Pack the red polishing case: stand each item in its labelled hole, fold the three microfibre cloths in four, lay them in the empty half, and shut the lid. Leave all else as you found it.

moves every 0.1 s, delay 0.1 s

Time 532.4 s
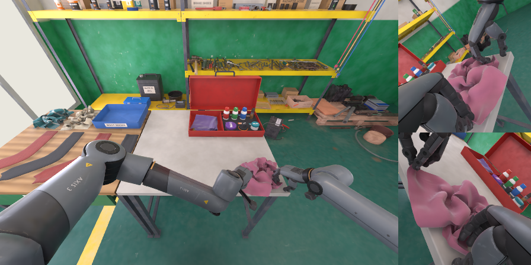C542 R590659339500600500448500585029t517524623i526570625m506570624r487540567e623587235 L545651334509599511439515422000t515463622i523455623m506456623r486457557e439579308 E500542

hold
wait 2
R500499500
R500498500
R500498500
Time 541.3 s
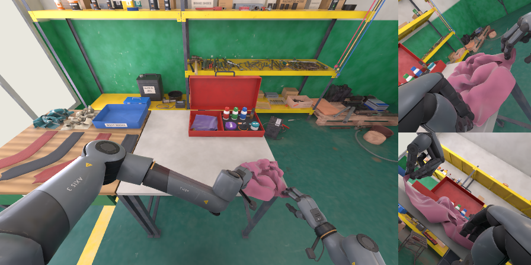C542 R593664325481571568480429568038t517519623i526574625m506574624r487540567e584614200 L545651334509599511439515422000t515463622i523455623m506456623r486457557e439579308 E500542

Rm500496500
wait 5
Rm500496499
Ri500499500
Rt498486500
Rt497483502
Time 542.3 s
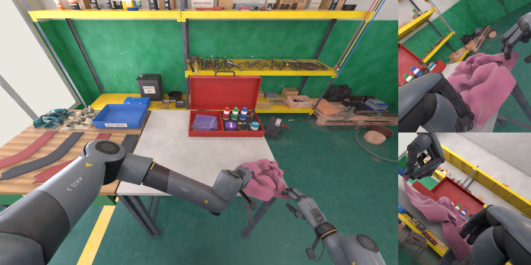C542 R593664325481571568480429568041t516517624i526574625m506574625r487540567e584614200 L545651334509599511439515422000t515463622i523455623m506456623r486457557e439579308 E500542

Rt498485501
Rt498487499
Rt498488498
hold
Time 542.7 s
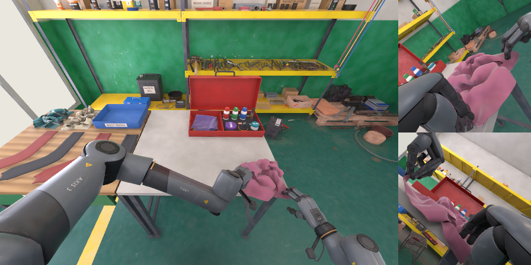C542 R593664325481571568480429568061t513497624i526574625m506574625r487540567e584614200 L545651334509599511439515422000t515463622i523455623m506456623r486457557e439579308 E500542

Rt499495499
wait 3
R500502501
R500502502
R500502504
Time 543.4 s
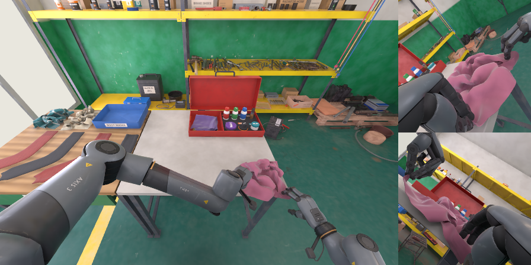C542 R593664326481571568480429568065t512492623i526573625m506573624r487540567e585614200 L545651334509599511439515422000t515463622i523455623m506456623r486457557e439579308 E500542

R500502506
R500502507
R500503507
R500503507
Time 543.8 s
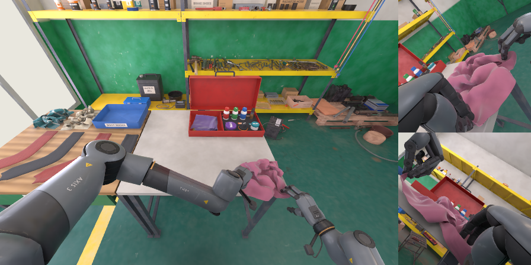C542 R593664328481570568480429568064t512492623i526573625m506572624r487540567e585615202 L545651334509599511439515422000t515463622i523455623m506456623r486457557e439579308 E500542

R500502507
R500502506
R500503504
R500503502
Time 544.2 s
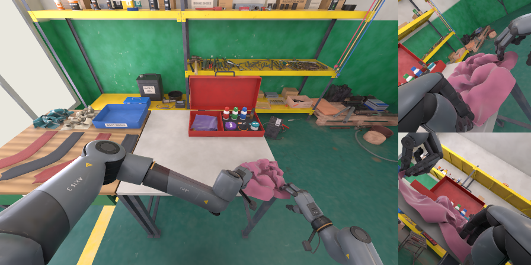C542 R593664330481570568480429568064t512492623i526573625m506572624r487540567e586615203 L545651334509599511439515422000t515463622i523455623m506456623r486457557e439579308 E500542

hold
hold
hold
R500503500500500501500t504507501i501507500m500501501
R500503500501500501500t504512501
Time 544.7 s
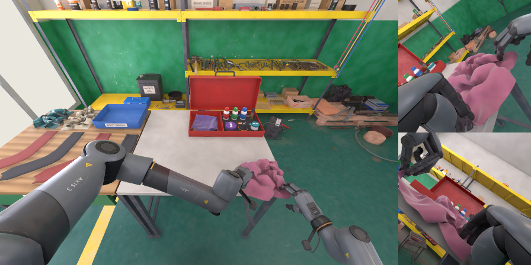C542 R593664330481570569481429567063t513493623i526574625m506573624r487540567e586616204 L545651334509599511439515422000t515463622i523455623m506456623r486457557e439579308 E500542

R500502500502501501500t504512501
R500501499504502501500t501510500
R501501499506503501500t501509500
R501500499507503501500t500498500i500499500
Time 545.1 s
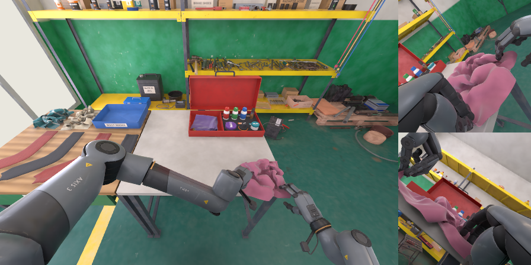C542 R593664330482564575484423562051t517509624i527580625m506574625r487540567e579619204 L545651334509599511439515422000t515463622i523455623m506456623r486457557e439579308 E500542

R500500499507502502500t500504500i499494500m500494499r500500499e485507505
R501500499508502502500t500501500i500501500m500507500r500501500e489505505
R501500499508503502500t500502499i500502500m500508500
R501500499507503501500t500503499e489505505
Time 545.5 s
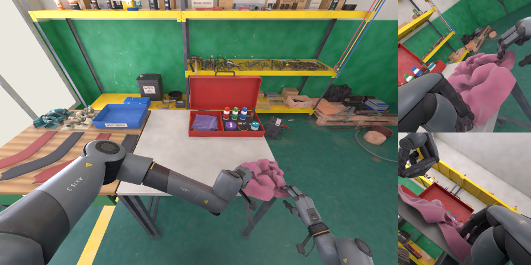C542 R593664330483556581488417554052t517509624i526579625m506578625r487541567e573622206 L545651334509599511439515422000t515463622i523455623m506456623r486457557e438579308 E500542

R500500499507502501500t500501500i500499500m500498500
R500500498506502501500t500503500i500501500m500501500r500499500
R500500499504502501500m500501500
R500499500502501501500i500501500
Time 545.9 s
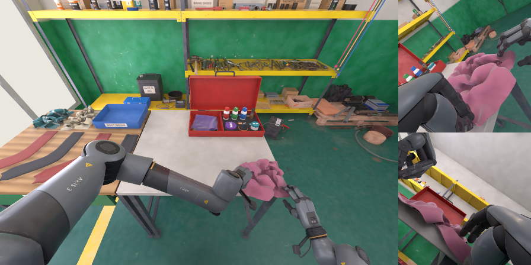C542 R594663330485548586491412547051t517512624i527580625m506579625r487540567e568623208 L545651334509599511439515422000t515463622i523455623m506456623r486457557e439579308 E500542

hold
Rt500501500
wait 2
R500501500499500500500t500505500i500495500m500495500
R500502500497500499500
R500503501495500499500t500505500i499495500m500495500
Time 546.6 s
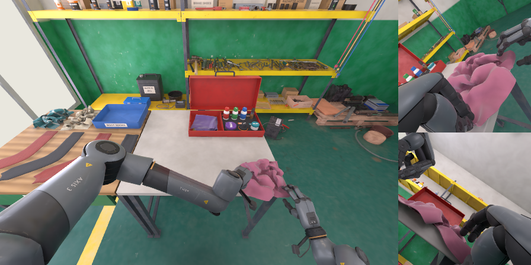C542 R594664330485550586491413549043t517516624i526577625m506576625r487540567e569623208 L545652334509599511439515422000t515463622i523455623m506456623r486457557e439579308 E500542

R500503501495500499500t500504500i500496500m500496500
R500502501495500499500m500498500
R500502500496500500500t500511498i500494499m500494498r500501498
Rt500501500i500498500m500499500r500501500
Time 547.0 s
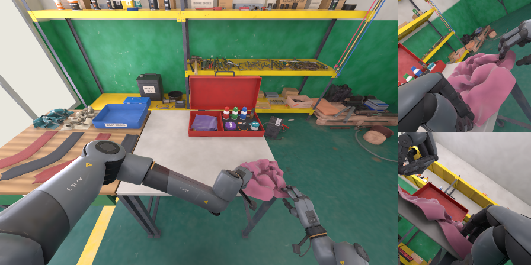C542 R594665330486555582490417554036t517520624i526573625m506573625r487540567e572622206 L545651334509599511439515422000t515463622i523455623m506456623r486457557e439579308 E500542

Ri500499500
Rr500500501
hold
hold
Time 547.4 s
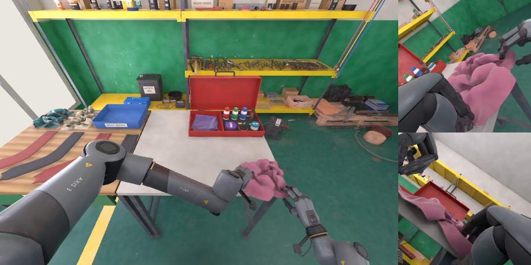C542 R594665330486556582491417555036t517521624i526573625m506574625r487541567e572622206 L545651334509599511439515422000t515463622i523455623m506456623r486457557e439579308 E500542

L499500499
L497501498
Ri500499499m500498500 L494501496
L491501495500501500500
Ri500498499 L489502494
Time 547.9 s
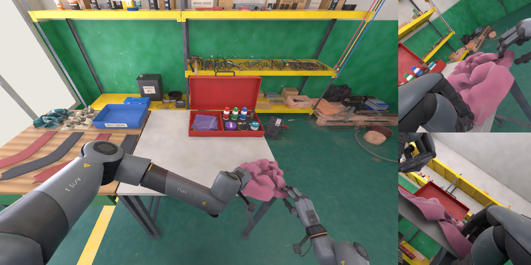C542 R594665330486556582491417555036t517521624i526573624m506574625r487541567e572622206 L542652332509599511438515423000t515463622i523455623m506456623r486457557e436579307 E500542

L488502492500501501500
Rm500497499 L488503492
L488503492500501500500
Ri500498500 L487503492500501500500
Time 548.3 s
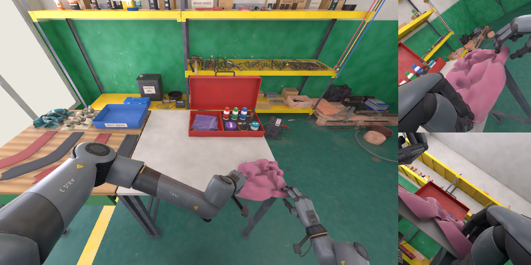C542 R594665330486556582491417555036t517521624i526573624m506573625r487541567e572622206 L538653328509599511437515423000t515463622i523455623m506456623r486457557e431580306 E500542

L487502492e489496499
Ri500499501 L489502493499501501500e491497499
L491501494e492499498
L493501495e493499499
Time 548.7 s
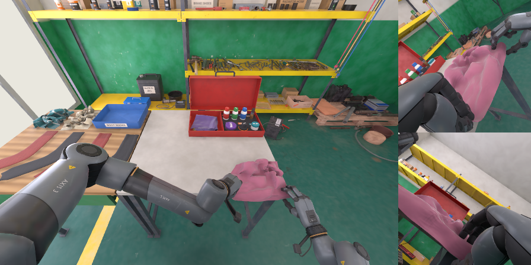C542 R594665330486556582491417555036t517521624i526573625m506573625r487541567e572622206 L533654325509599511436514424000t515463622i523455623m506456623r486457557e426579305 E500542

Ri500498500 L496501497e496498500
Rm500497500
hold
hold
Rm500497499
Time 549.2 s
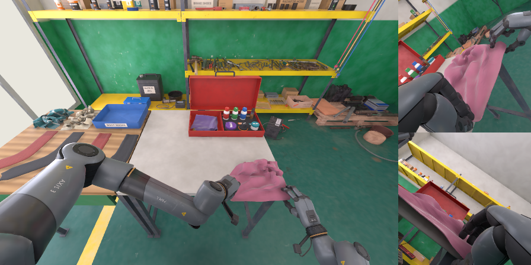C542 R594665330486556582491417555035t517521624i526573625m506573625r487541567e572622206 L532654324508599510436513424000t515463622i523455623m506456623r486457557e426579305 E500542

R500501500i500498499
R500500500
R499499499501500500500m500497499
R499497498502500500500
R499495497502500500500i500501500m500498500
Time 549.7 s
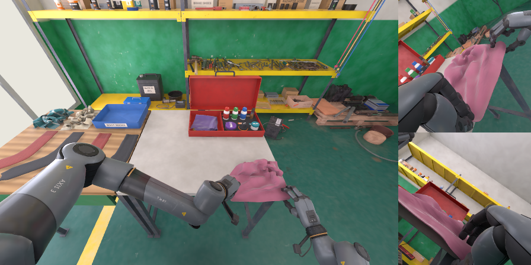C542 R593664329486554583491416553033t517521624i526571624m506570624r487541567e571622206 L532654324508599510436513424000t515463622i523455623m506456623r486457557e426579305 E500542

R499494497m500501501
R499494497m500502501
R499494496m500502500e502497494
R500494496e503496494
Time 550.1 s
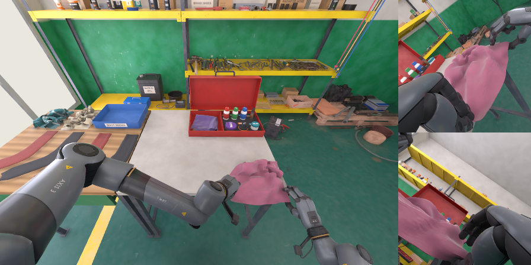C542 R593661328486554583491416553034t517521624i526572624m506572625r487541567e571621204 L532654324508599510436513424000t515463622i523455623m506456623r486457557e426579305 E500542

R500493497m500501500e501497495
R500493498e500498496
R500494498e501498496
R500494499e501498497
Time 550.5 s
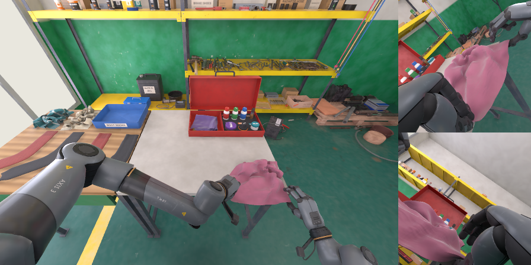C542 R593659327486554583491416553035t517521624i526572624m506572625r487541567e571620201 L532654324508599510436513424000t515463622i523455623m506456623r486457557e426579305 E500542

R500495500e501499498
R500497500e501499499
hold
hold
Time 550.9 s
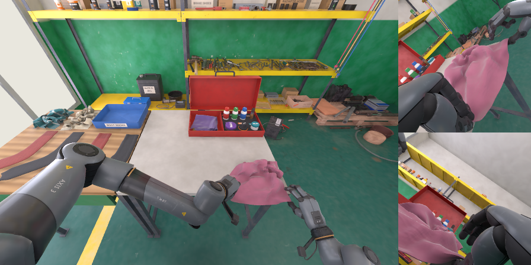C542 R593657327486554583491416553035t517521624i526572624m506572625r487541567e572619201 L532654324508599510436513424000t515463622i523455623m506456623r486457557e426579305 E500542

hold
R498500500
R497500500
R496500501
R495500501
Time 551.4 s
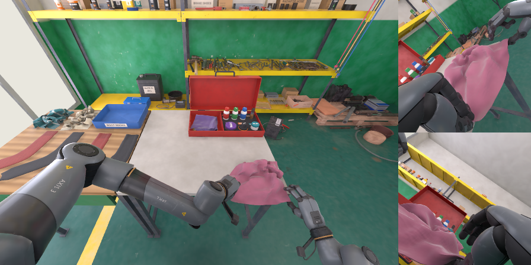C542 R592657327486554583491416553035t517521624i526572624m506572625r487541567e571619201 L532654324508599510436513424000t515463622i523455623m506456623r486457557e426579305 E500542

R495500500
R496500500
hold
hold
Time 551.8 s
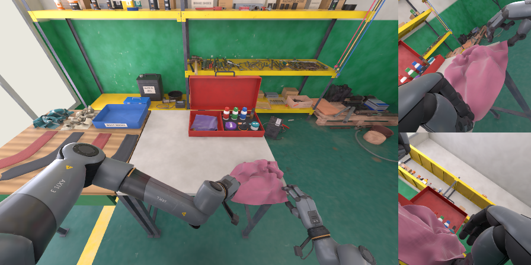C542 R590657327486554583491416553035t517521624i526572624m506572625r487541567e570619201 L532654324508599510436513424000t515463622i523455623m506456623r486457557e426579305 E500542

hold
R501502500t500497500i500503500m500503500
R502503500t500496500i500505500m500505500
R503503500
R503504500
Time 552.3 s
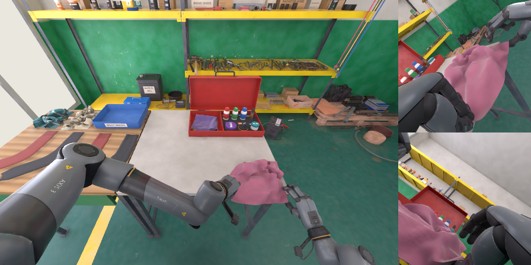C542 R591658327486554583491416553042t517517624i526576624m506577625r487541567e570620201 L532654324508599510436513424000t515463622i523455623m506456623r486457557e426579305 E500542

R503505500
R503506500
R502507500
R501507500
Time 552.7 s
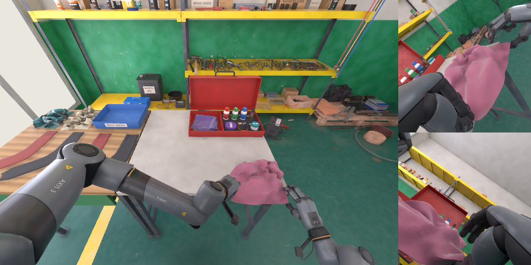C542 R592661327486554583491416553044t517517624i526577624m506577625r487541567e570621203 L532654324508599510436513424000t515463622i523455623m506456623r486457557e426579305 E500542

R501506500
R500506501
R498506502
R496504502
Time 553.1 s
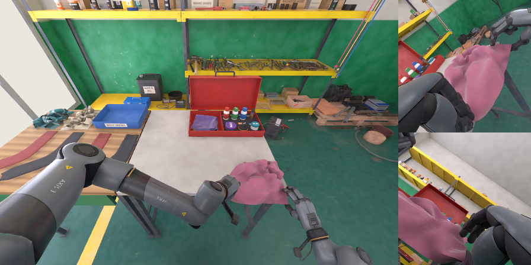C542 R592664328486554583491416553044t517517624i526577624m506577625r487541567e569622205 L532654324508599510436513424000t515463622i523455623m506456623r486457557e426579305 E500542

R495502502
R495502502e501500500
R495501502
R496501501
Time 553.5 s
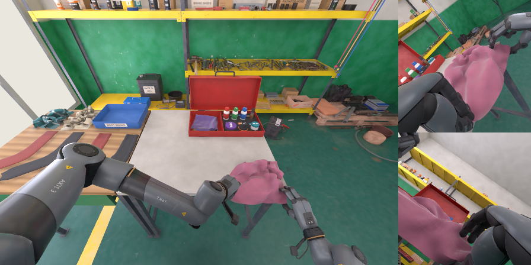C542 R590665329486554583491416553044t517517624i526577624m506577625r487541567e569622205 L532654324508599510436513424000t515463622i523455623m506456623r486457557e426579305 E500542

R498500501
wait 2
R500500500
Rt500504500i500498500m500497500
R500499500500498500500t500506499
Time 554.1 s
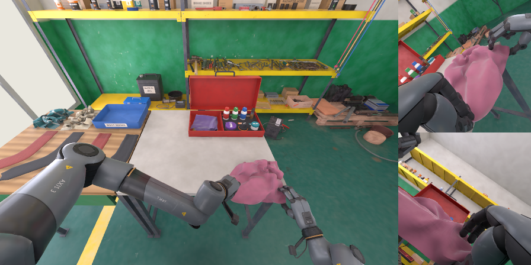C542 R590665329486554583491416553042t517518624i526577624m506577625r487541567e569622205 L532654324508599510436513424000t515463622i523455623m506456623r486457557e426579305 E500542

R500499499500496500500t501517497i499493499m500493498r500500498
R500498498500494500500t502525494i499488498m500489497r500500497
R499497498499492500500m500490497
R499497499499491500500t500508498m500494499r500500497
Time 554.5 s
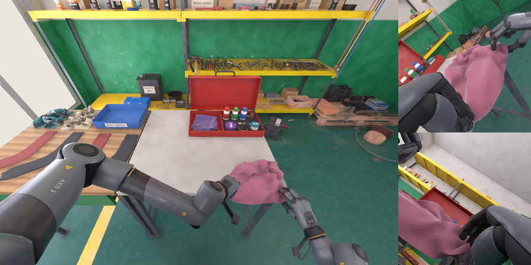C542 R589664328477554581485416552007t519542618i525566623m506566622r487541564e573621205 L532654324508599510436513424000t515463622i523455623m506456623r486457557e426579305 E500542

R500498499499491500500t499497502i500498501m500498501r500500497
R500497499499491500500t499493503i500500501m500500501
R499497499498490499500t499493503m500501501r500500497
R499496499498490499500m500500501
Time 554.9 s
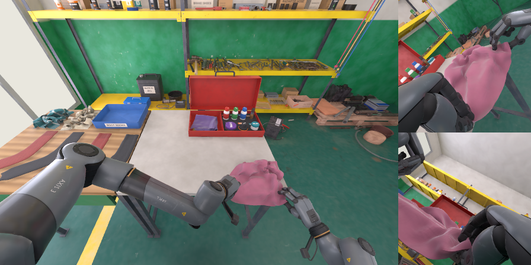C542 R588663327466556575476417551013t517536622i525565624m506565623r487541560e580620207 L532654324508599510436513424000t515463622i523455623m506456623r486457557e426579305 E500542

R500495498499491500500t500496501m500500501r500501498e518495504
R500494499499491500500t500497501i500501501m500500501r500501500
R500493499499491499500t500491502i500503501m500503501r500499507
R499493499499491499500t499487502i501507501m500508501
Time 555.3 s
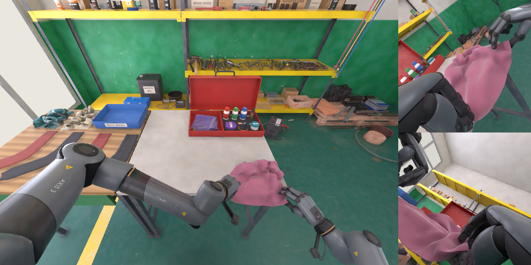C542 R588660327458557570470418549018t517531623i525566624m506566624r487541561e587617209 L532654324508599510436513424000t515463622i523455623m506456623r486457557e426579305 E500542

R499493499499492499500
R500494499499493500500t500494500r500500502
R500496500499495500500i500502500
R500498500499497500500
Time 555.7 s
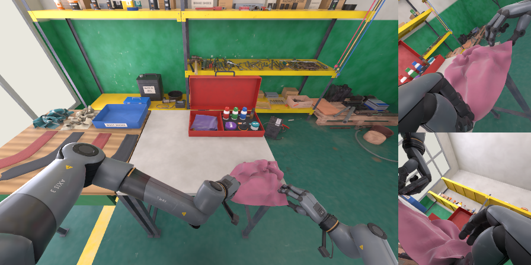C542 R588658326451559564464419547035t517521624i526573625m506573625r487540566e592616212 L532654324508599510436513424000t515463622i523455623m506456623r486457557e426579305 E500542

hold
hold
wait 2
Rt500504500i500496500m500496500
Rt500506500i499494500m500494500
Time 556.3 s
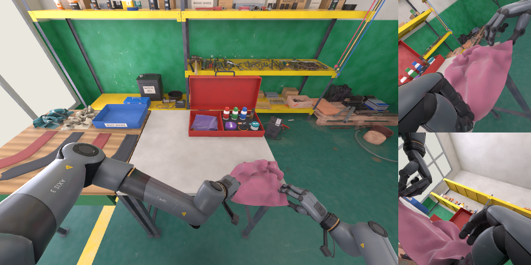C542 R588658326450559563464419547034t517521624i526572625m506572625r487540567e592616212 L532654324508599510436513424000t515463622i523455623m506456623r486457557e426579305 E500542

Rt500506500i499494500m500494500
Rt500505500i499494500m500494500
Rt500504500i499494500m500494500
Rt500504500i499494500m500494500
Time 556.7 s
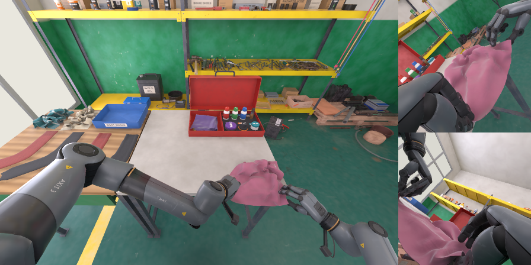C542 R588658326450559563464419547018t517529624i525563625m506563625r487540567e592616212 L532654324508599510436513424000t515463622i523455623m506456623r486457557e426579305 E500542

Rt500505500i499494500m500494500
Rt500505500i499493500m500494500
Rt500505500i499493500m500494500
Rt500505499i499493499m500494499
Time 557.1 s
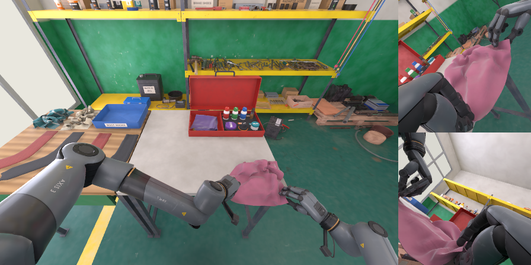C542 R588658326450559563464419547004t517535624i524555625m506556625r487540567e592616212 L532654324508599510436513424000t515463622i523455623m506456623r486457557e426579305 E500542

Rt500505500i499493499m500494499
Rt500505500i499494499m500494500
Rt500505500m500495500
Rt500504499i500496499m500497499
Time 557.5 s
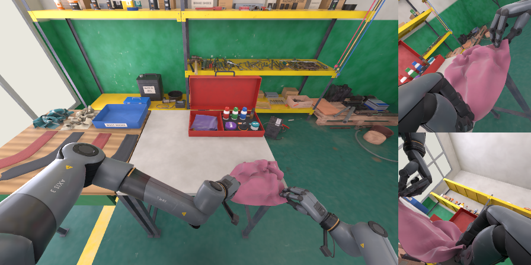C542 R588658326450559563464419547000t517535625i524552625m506551626r487540567e592616212 L532654324508599510436513424000t515463622i523455623m506456623r486457557e426579305 E500542

Rt502518494i499490496m500492495r500500499
Rt504531487i499483493m500487492r500500497
R500501500t506540480i498478490m500483489
R500501499r500500497
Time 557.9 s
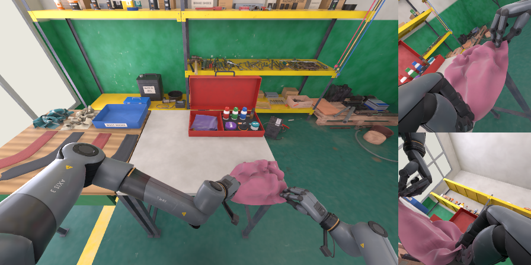C542 R588658326450559563464419547000t515539624i524549624m506548624r487540564e592616212 L532654324508599510436513424000t515463622i523455623m506456623r486457557e426579305 E500542

R500501499r500500497
R501502499t507537481r500500497
R501502499r500500497
Rr500500497
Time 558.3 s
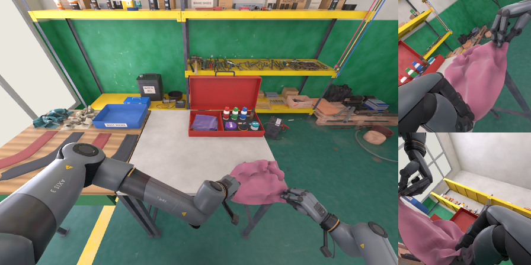C542 R588659325450559563464419547000t514539624i524548624m506548623r487540560e592616212 L532654324508599510436513424000t515463622i523455623m506456623r486457557e426579305 E500542

R500501499m500484491
R501502499r500501498
R501502499
Rr500501499
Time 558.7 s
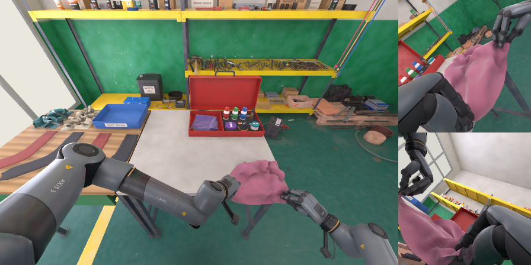C542 R588660325450559563464419547000t514539624i524548624m506548624r487541558e592616212 L532654324508599510436513424000t515463622i523455623m506456623r486457557e426579305 E500542

R500500499r500501499
Rr500501499
Rr500501499
R500500500
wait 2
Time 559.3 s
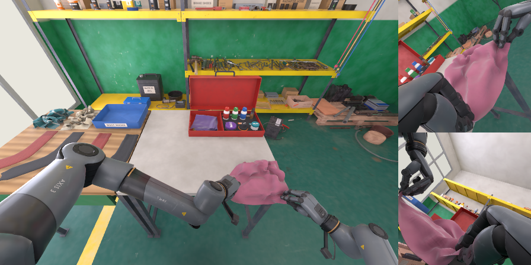C542 R588660325450559563464419547000t514539624i524548624m506548624r486542556e592616212 L532654324508599510436513424000t515463622i523455623m506456623r486457557e426579305 E500542

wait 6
Re492505501
Re485509503
L499499500
R497499501e493503500 L497499501
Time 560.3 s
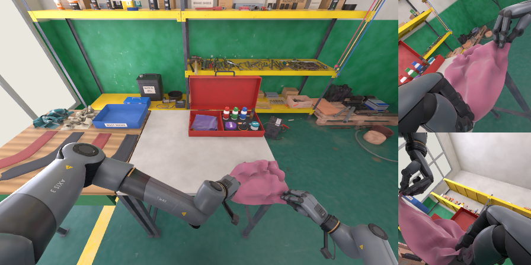C542 R588660325450559563464419547000t514539624i524548624m506548624r486542556e588618213 L532654324508599510436513424000t515463622i523455623m506456623r486457557e425579305 E500542

R496496502499501499500 L495497502500500499500
R493493503498501499500 L492494503500499499500
R489491504497501500500 L489492503499498499500
R486489505496501499500 L485489505499498499500
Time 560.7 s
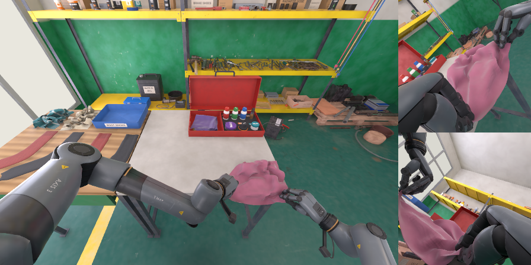C542 R586658326451561563464421549000t514539624i524548624m506548624r486542556e587618211 L529652325509599510437514423000t515463622i523455623m506457623r486457557e422577304 E500542

R484486506495501499500 L483487506499498499500
R482484507495501499500 L481486507498497499500
R481484508494501499500 L480485507498497499500e482484496
R481484508494502499500 L479485507499497499500e483482496
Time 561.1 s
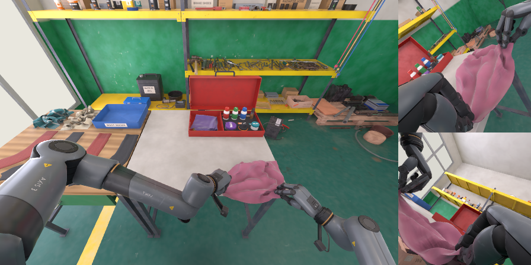C542 R579652329453566558463425556000t514539624i524548624m506548624r486542556e590615207 L521646328511599508441513421000t515463622i523455623m506457623r486457557e413572302 E500542

R481484507495502498500 L479485507499497499500e481483494
R481483508495501498500 L480485507498497499500e481486492
R481483508494501499500 L480485507498497499500
R481483508494502499500m500484490 L479485507498497500500
